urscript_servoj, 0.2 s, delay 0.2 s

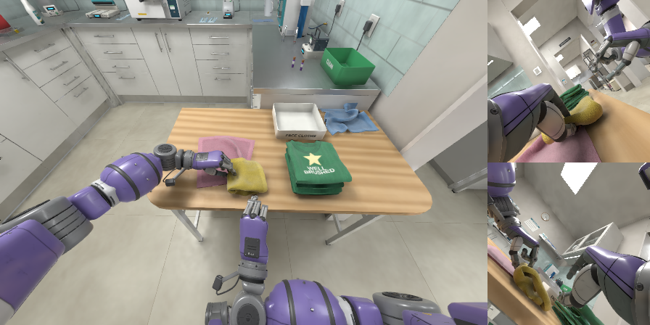R joints 34 25 -87 113 -91 -96 79, 348 -35 873, 87 -25 -43, 46 9 88, 17, tips 15 24 125, 16 70 125, 6 43 75, -10 40 66. L joints 66 36 -59 69 140 -61 -102, 486 43 831, 0 -67 -75, 0 75 -67, 0, tips 15 -37 123, 16 -57 124, 7 -45 63, -10 -43 56. Torso joints 433. Base. Head 0 52. Camera 161 0 1309, 62 0 -78, 0 -100 0
servoj([0.5939, 0.4281, -1.5185, 1.9655, -1.5896, -1.6744, 1.3767]) # right
rq_move(209) # right
set_thumb([0.015, 0.024, 0.125]) # right
set_index([0.016, 0.070, 0.125]) # right
set_middle([0.006, 0.043, 0.075]) # right
set_ring([-0.010, 0.040, 0.066]) # right
servoj([1.1524, 0.6223, -1.0381, 1.1992, 2.4508, -1.0667, -1.7798]) # left
rq_move(255) # left
set_thumb([0.015, -0.037, 0.123]) # left
set_index([0.016, -0.057, 0.124]) # left
set_middle([0.007, -0.045, 0.063]) # left
set_ring([-0.010, -0.043, 0.056]) # left
set_torso([0.433])
set_base([0.000, 0.000, 0.0000])
set_head([-0.0017, 0.9019])

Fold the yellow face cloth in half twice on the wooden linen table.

set_index([0.015, 0.070, 0.125]) # right
set_middle([0.006, 0.043, 0.074]) # right
servoj([1.1560, 0.6229, -1.0396, 1.2163, 2.4457, -1.0544, -1.7658]) # left
rq_move(236) # left
set_thumb([0.015, -0.030, 0.124]) # left
set_index([0.015, -0.064, 0.125]) # left
set_middle([0.007, -0.044, 0.071]) # left
set_ring([-0.010, -0.042, 0.064]) # left
